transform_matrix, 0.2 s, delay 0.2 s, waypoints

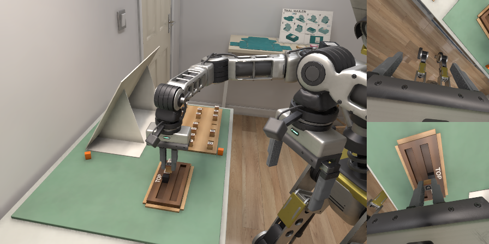R 527 -158 81, -1 0 -100, 87 -50 -1, 17. L 381 135 237, 0 0 -100, 0 -100 0, 110. Base. Camera 703 431 570, -30 -82 -49, -95 32 3
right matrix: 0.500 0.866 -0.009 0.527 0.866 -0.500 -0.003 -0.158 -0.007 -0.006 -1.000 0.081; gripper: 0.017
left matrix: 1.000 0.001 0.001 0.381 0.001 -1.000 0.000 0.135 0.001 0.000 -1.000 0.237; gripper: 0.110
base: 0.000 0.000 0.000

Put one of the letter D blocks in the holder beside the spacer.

right matrix: 0.494 0.869 0.000 0.542 0.869 -0.494 -0.003 -0.148 -0.003 0.002 -1.000 0.072; gripper: 0.000
left matrix: 1.000 0.001 0.000 0.380 0.001 -1.000 -0.001 0.136 0.000 0.001 -1.000 0.238
